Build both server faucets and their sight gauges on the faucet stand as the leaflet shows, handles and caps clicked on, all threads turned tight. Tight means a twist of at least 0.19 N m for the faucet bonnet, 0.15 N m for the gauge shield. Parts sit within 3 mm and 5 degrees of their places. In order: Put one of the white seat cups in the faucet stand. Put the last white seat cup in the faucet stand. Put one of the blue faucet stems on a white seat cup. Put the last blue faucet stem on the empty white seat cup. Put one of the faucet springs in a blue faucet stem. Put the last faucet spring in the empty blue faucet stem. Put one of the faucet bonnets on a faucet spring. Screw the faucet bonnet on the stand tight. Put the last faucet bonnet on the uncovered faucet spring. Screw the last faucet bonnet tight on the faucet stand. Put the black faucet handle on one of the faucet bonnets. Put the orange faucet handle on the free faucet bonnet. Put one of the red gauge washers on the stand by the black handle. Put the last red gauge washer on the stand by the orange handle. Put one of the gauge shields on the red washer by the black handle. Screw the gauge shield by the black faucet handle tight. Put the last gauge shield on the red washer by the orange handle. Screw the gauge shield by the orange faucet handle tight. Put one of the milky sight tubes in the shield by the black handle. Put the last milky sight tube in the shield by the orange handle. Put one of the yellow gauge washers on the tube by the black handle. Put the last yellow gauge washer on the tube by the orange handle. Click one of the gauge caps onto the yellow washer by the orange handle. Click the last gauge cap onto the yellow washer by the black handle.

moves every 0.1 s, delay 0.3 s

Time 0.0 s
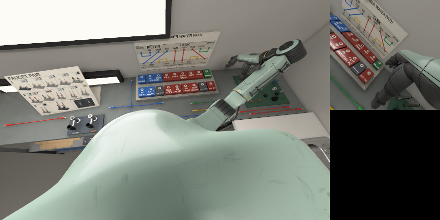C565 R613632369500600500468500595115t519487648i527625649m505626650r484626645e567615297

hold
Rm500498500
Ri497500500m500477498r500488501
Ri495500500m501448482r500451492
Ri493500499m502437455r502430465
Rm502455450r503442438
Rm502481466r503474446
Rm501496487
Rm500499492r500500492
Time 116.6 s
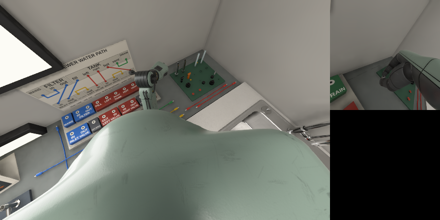C565 R491640371500595530551474582000t520544648i522572650m508554576r487551567e494658271

R438498476499490501500
R438499478499489500500
R438500478499489500500
R438501478500489501500
R437502477499489501500
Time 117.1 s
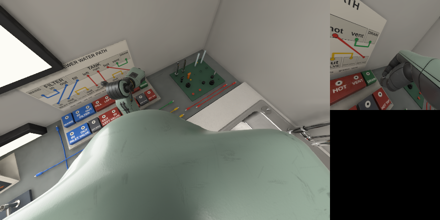C565 R458637357495595530535474590000t520544648i522572650m508554576r487551567e486658267

R438502477498489501500
R438503477497490501500
R437503477495491501500
R438503477494491501500
R438503477493491501500
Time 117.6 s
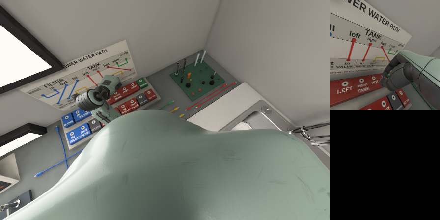C565 R424638345489596527517475595000t520544648i522572650m508554576r487551567e475656265

R439503477493492501500
R440503477493492501500
R444503478494492501500
R449503479494492501500
R456502482495493501500
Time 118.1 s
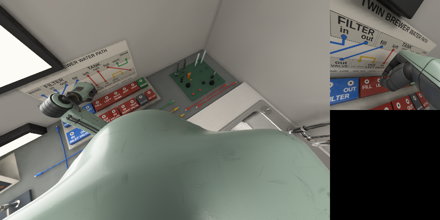C565 R391640332486598514502486599000t520544648i522572650m508554576r487551567e459650266

R461502484496494501500
R466502486496495501500
R472502489497496501500
R482501493498497501500
R493500497
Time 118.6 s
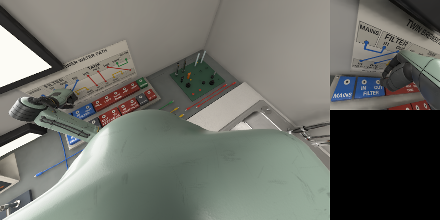C565 R366642321485599503490495599000t520544648i522572650m508554576r487551567e445643266

Rt501505499i501493498
hold
hold
hold
Rt501507498
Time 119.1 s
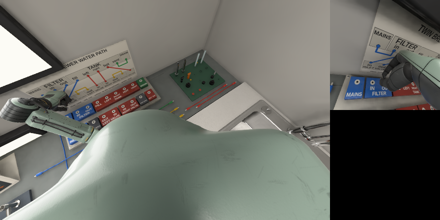C565 R360642319484599500487498599000t520544648i522571650m508554576r487551567e440640266

B500500504
B500500512
B500500521
R499500499 B500500529
B500500536
B500500542
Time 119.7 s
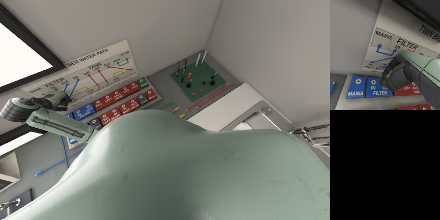C566 R360642319484599500487498599000t520544649i522571650m508554576r487551567e441640266

B500500548
R500500499 B500500553
B500500558
B500500561
B500500564
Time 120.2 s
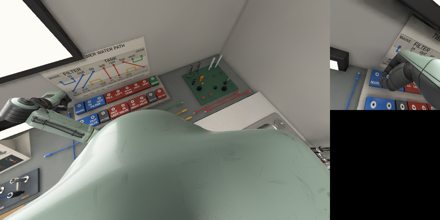C565 R359642319484599500487498599000t520544649i522571650m508554576r487551567e441640266

R500499500 B500500565
B500500566
B500500566
B500500565
B500500562
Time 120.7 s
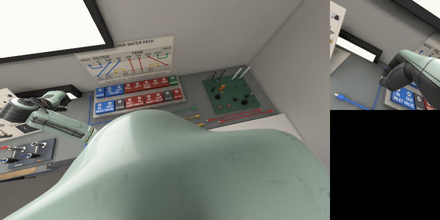C565 R359642319484599500487498599000t520544649i522571650m508554576r487551567e441640266

B500500558
B500500554
B500500549
B500500543
B500500537
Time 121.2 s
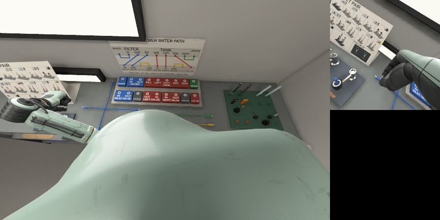C565 R359642319484599500487498599000t520544649i522571650m508554576r487551567e441640266

R501500501 B500500530
B500500522
B500500514
R501500501 B500500507
hold
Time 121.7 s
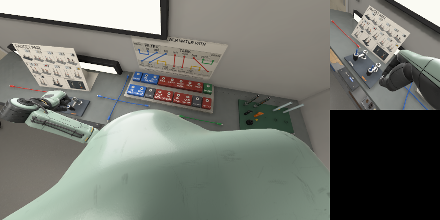C565 R359642319484599500487498599000t520544649i522571650m508554576r487551567e441640266

hold
R489500506
R477500513
R467500520
R461500524
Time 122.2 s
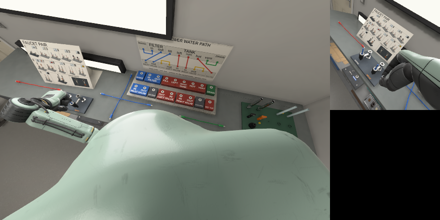C565 R360642319484599500487498599000t520544649i522571650m508554576r487551567e441640266

R458500525
R458499525
R461499523
R464499521
R468501519
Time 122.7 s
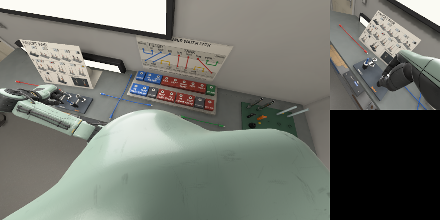C565 R342643330485599500487498599000t520544649i522571650m508554576r487551567e429628273

R472502517
R478505512t500506499i501493498
R485508507
R492508503500499501500
hold
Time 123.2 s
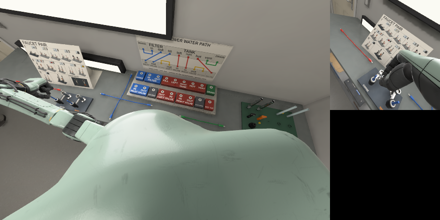C565 R323643341485599499487499599000t520544649i522571650m508554576r487551567e417609280

hold
hold
hold
hold
hold
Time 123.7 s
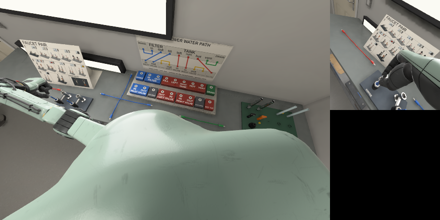C565 R319646343484599499486499599000t520544649i522571650m508554576r487551567e415604281

R499499500
hold
hold
R501500501
hold
R500501501
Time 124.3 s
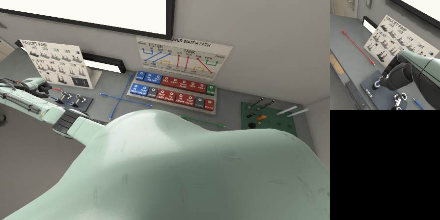C565 R318646343484599499486498599000t520544649i522571650m508554576r487551567e415604281

R500502500500500499500t500507498
R501503500
R501505500
R500506500
R500505500
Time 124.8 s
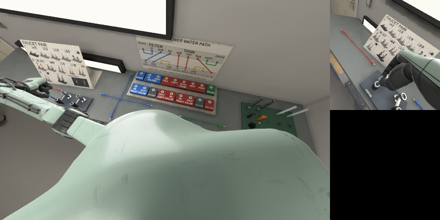C565 R319646343485599499486499599000t520544649i522571650m508554576r487551567e414603281

R500505499
R500506499
R500505500
R500505500
R501506500
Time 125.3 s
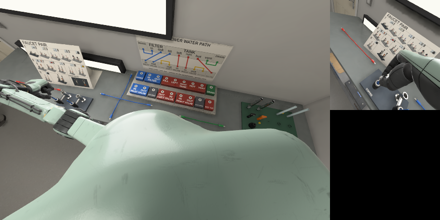C565 R319650343485599499486499599000t520544649i522571650m508554576r487551567e415604281

R501506500
R500505500
R500505500
R500505500
R500506500
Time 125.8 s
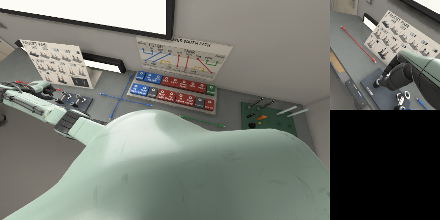C565 R319653343485599499486499599000t520544649i522571650m508554576r487551567e415605281

R500506500
R500505500
R501505500
R501505500
R500506500
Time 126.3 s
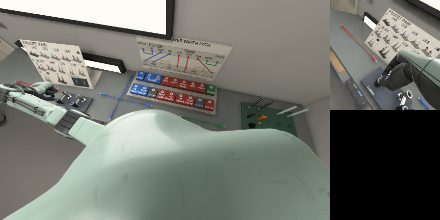C565 R319656343485599499486499599000t520544649i522571650m508554576r487551567e415605281

R500506500
R500504500
hold
hold
hold
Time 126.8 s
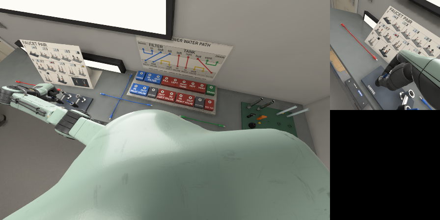C565 R319659343485599499486499599000t520544649i522571650m508554576r487551567e415605281

Rt500504499i500496499
Rt500501500i500499500
Rt500499500i500501500
hold
Rt500499500i500501500
Rt500499500i500501500
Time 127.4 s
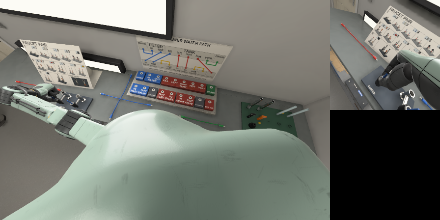C565 R319659343485599499486499599001t520543649i521572650m508554576r487551567e415605281

Rt500497500i500503500
hold
Rt500496500m500501504r500498505
Ri499500500m500500506r500499506
R500498500t500499499i500499500m500499505r500499508
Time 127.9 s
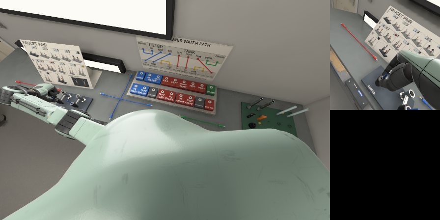C565 R319659343485599499486499599004t520541649i521574650m508554576r487551567e415605281

R500495500i500499500m500498508r500499507
R500490500i500499500r500499505
R500486500m499500506r500499503
R501486500
R500488500
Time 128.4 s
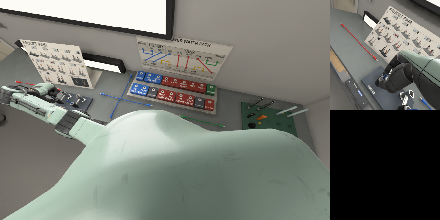C565 R319658343485599499486499599007t520538649i521575650m508553583r487549576e415605281

R500493500m500500501
R500496500
hold
hold
R510497503t500498500i500502500
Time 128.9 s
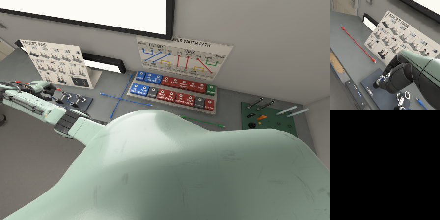C565 R319652343485599499486498599006t520538648i521575650m508553589r487548579e415604281

R521494505500499499500t499497500i499503500
R531497508
R536499510500499499500t500498500
R541501511500498499500i500501500
R547501512500497498500
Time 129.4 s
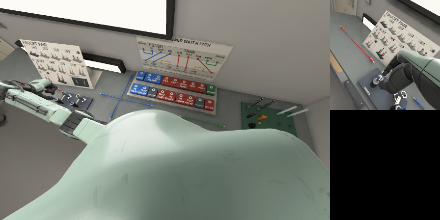C565 R323650344485599499485499599009t520536648i521576650m508553590r487548579e418609281

R552501513500497498500
R556500515500497498500
R560500516500497498500
R561500515500497498500
R560501515499498498500
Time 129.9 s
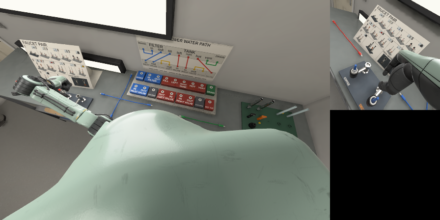C565 R347650350487599499481498598011t519535648i521577650m508553590r487548579e434628282

R560501515499498498500
R561501515500497497500
R562500514500496497500
R561500513500496498500
R561501512500497498500
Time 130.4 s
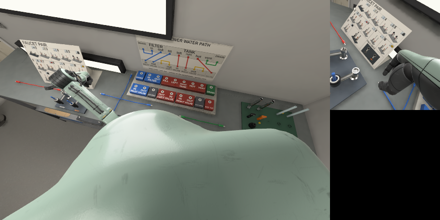C565 R379650358489599499476498597011t520535648i521577650m508553590r487548579e453641284

R561501511500497498500
R560500510500497497500
R560500510500497497500
R561500509500496498500
R562500509500496498500
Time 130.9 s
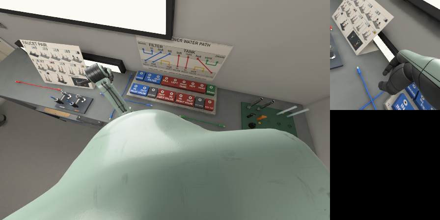C565 R413650364492600499470498595011t520535648i521577650m508553590r487548579e471649284

R561500509500497498500
R559500508500497497500
R557500506500496497500
R554500505500496498500
R550500505500497498500
